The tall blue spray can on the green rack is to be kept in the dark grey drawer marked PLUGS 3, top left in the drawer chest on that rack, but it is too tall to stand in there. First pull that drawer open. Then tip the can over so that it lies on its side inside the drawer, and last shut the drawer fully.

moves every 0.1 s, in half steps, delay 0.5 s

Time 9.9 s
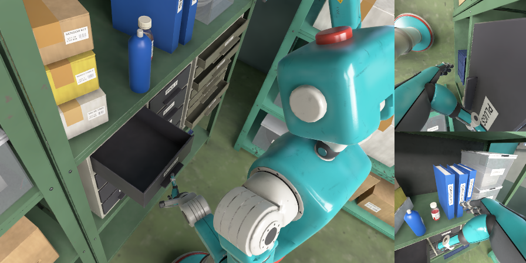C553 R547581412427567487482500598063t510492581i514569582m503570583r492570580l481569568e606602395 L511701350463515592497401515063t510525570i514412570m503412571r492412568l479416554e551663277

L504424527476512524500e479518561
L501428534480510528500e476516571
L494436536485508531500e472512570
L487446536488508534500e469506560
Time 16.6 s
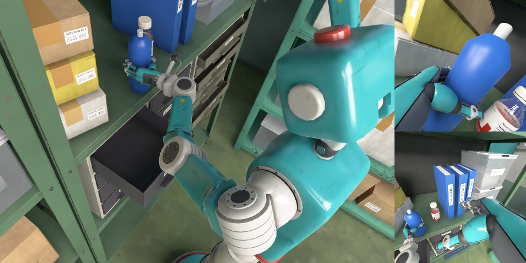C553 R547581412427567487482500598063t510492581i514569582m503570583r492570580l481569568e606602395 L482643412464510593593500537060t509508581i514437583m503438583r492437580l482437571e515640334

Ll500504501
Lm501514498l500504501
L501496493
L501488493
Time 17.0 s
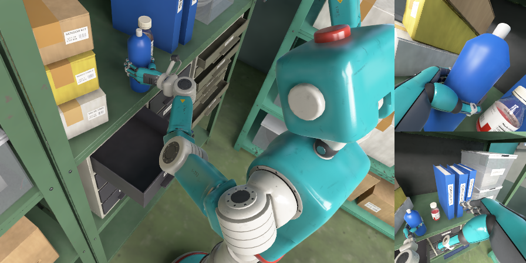C553 R547581412427567487482500598063t510492581i514569582m503570583r492570580l481569568e606602395 L482643412464510593593500536053t511500583i513438583m502438583r492438580l482437571e515640334

L499480494t501446483i499530495l501504501
L501470493e486482504
L501470493e483480505
L501478493e492486504
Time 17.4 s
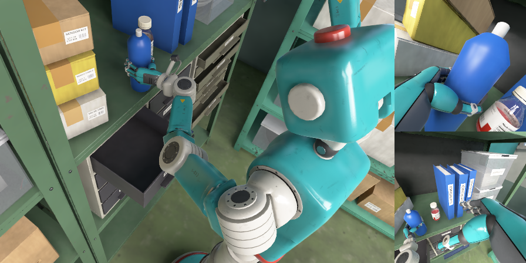C553 R547581412427567487482500598063t510492581i514569582m503570583r492570580l481569568e606602395 L482643412464510593593500536053t512502582i514439583m503439583r492440580l482439571e515640334

Le499492504
Lt500446483r501510500
hold
L503498493
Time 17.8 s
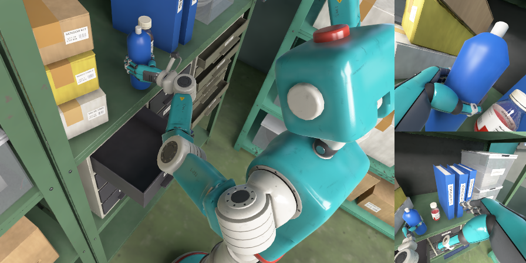C553 R547581412427567487482500598063t510492581i514569582m503570583r492570580l481569568e607602395 L482639412464510593593500536052t511501582i513439583m503439583r491440580l481439571e512638334

L514498486
L530498475e493508489
L549498462500502500500e495520481
L559500452497502500500e499530476
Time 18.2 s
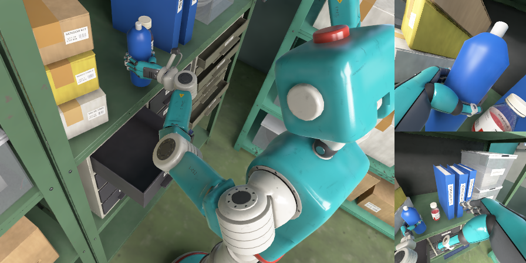C553 R547581412427567487482500598063t510492581i514569582m503570583r492570580l481569568e606602395 L482637412464510593593500536052t510502582i513439583m503439583r491440580l481439571e512638334

L553502450490504502500e497528475
L538506453482508503500e490520474
L520510459475512503500e481512472
L507516462471514505500e476506473
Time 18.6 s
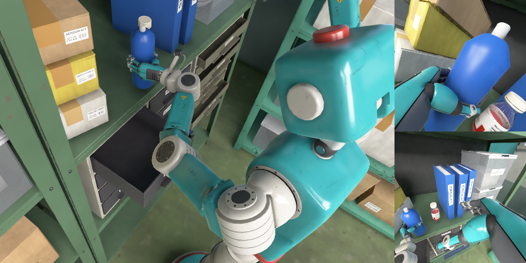C553 R547581412427567487482500598063t510492581i514569582m503570583r492570580l481569568e607602395 L487637409464510593593500536052t509502582i513440583m503439583r491440581l481438571e510641331

L502518466467514506500
L501518467465514505500
L498520470465514505500
L499520473467516506500
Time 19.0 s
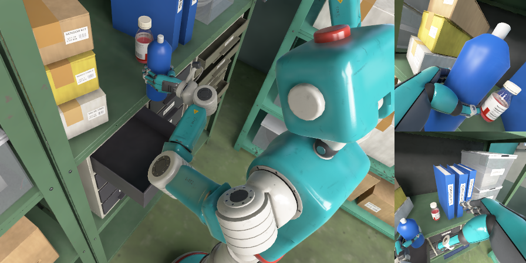C553 R547581412427567487482500598063t510492581i514569582m503570583r492570580l481569568e607602395 L497639400468518593595505532052t509502582i513440583m503439583r491440581l481438571e508646324

L499522473465516508500
L497522475464514507500
L497522475465514505500
L499522476465514505500
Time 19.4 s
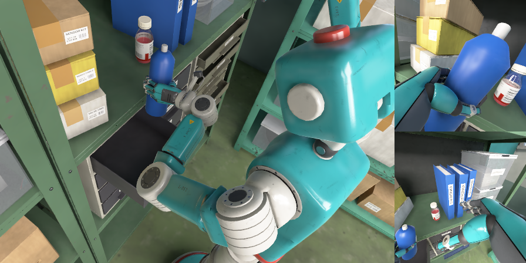C553 R547581412427567487482500598063t510492581i514569582m503570583r492570580l481569568e607602395 L497643393476539589597515520052t509502582i513440583m503439583r491440581l481438571e503646318

L498524478467514506500e482486491
L496522476467514506500
L496522476465514505500
L498524478465516505500
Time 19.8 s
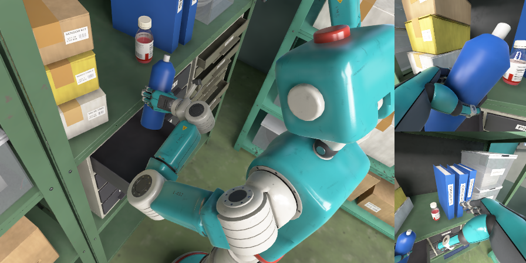C553 R547581412427567487482500598063t510492581i514569582m503570583r492570580l481569568e607602395 L497649388483560578597523504052t509502582i513440583m503439583r491440581l481438571e499645314

L498524478465516505500
L498526478465514505500t503446484m499513498l501503501
L495526478467514506500
L494528479467516506500
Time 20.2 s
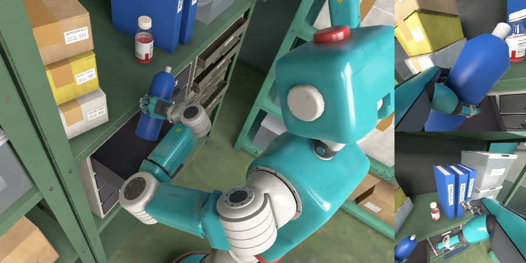C553 R547581412427567487482500598063t510492581i514569582m503570583r492570580l481569568e607602395 L496655383488577562596526487052t509502582i513440583m503439583r491440581l481438571e496643312

L492530481465516505500
L489530481464514507500
L487532484465514508500
L486534486467514506500
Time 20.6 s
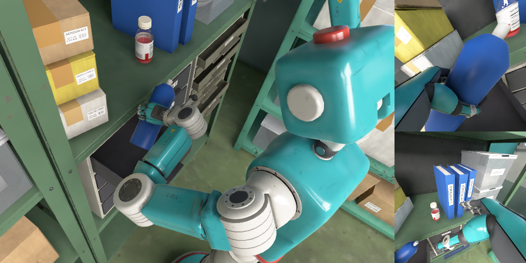C553 R547581412427567487482500598063t510492581i514569582m503570583r492570580l481569568e607602395 L496661379490590542593524471052t509502582i513440583m502439583r491440581l481438571e494642310

L482532488468514505500
L483528489472512503500e498488512
L488518493480508502500
L492510494489504501500
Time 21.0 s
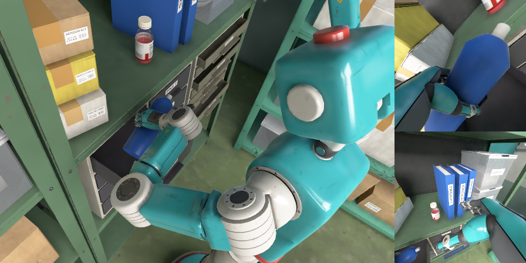C553 R547581412427567487482500598063t510492581i514569582m503570583r492570580l481569568e607602395 L494668375489598519587518455052t509502582i513440583m501439583r491440581l481438571e494640310

L497504495496502502500
hold
L501496496500500500500
hold
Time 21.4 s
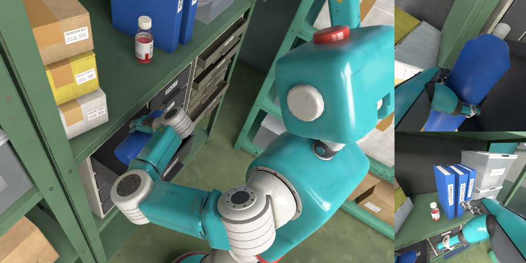C553 R547581412427567487482500598063t510492581i514569582m503570583r492570580l481569568e607602395 L490675373487599498582510444052t509502582i513440583m501439583r491440581l481438571e493639312

hold
hold
hold
L501498498
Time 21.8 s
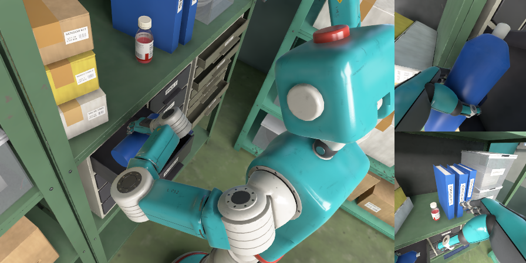C553 R547581412427567487482500598063t510492581i514569582m503570583r492570580l481569568e607602395 L489677372486599495581509442052t509502582i513440583m501439583r491440581l481438571e493639312

hold
hold
L500498497
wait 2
L501504496
